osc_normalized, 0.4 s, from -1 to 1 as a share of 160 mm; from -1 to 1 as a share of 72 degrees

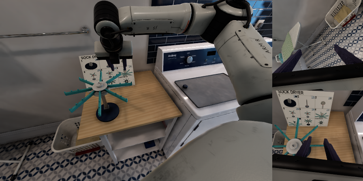R 568 -200 238, 53 -25 -81, -43 -90 -1, 48. L 382 538 209, 68 20 -71, -51 -56 -65, 128. Base. Camera 141 -44 483, 64 -39 -67, -52 -85 0

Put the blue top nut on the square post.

[-0.205, -0.685, 0.066, 0.063, 0.095, -0.121, 0.24, 0.000, 0.000, 0.000, 0.000, 0.000, 0.000, -1.00, 0.000, 0.000, 0.000]
